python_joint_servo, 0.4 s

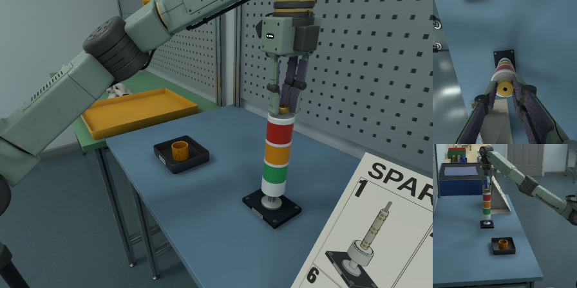R joints -24 123 85 54 65 113 -135, 796 -75 265, 0 1 -100, 99 16 0, 26. Torso joints 602. Base. Camera 536 -465 429, 27 83 -49, 95 -32 -2
arm.servo_j([-0.421, 2.144, 1.478, 0.937, 1.137, 1.970, -2.360])
arm.gripper.move(0.026)
torso.move(0.602)
base.move(0.000, 0.000, 0.000)

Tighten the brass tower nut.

arm.servo_j([-0.417, 2.102, 1.396, 0.939, 1.216, 2.005, -1.444])
arm.gripper.move(0.020)
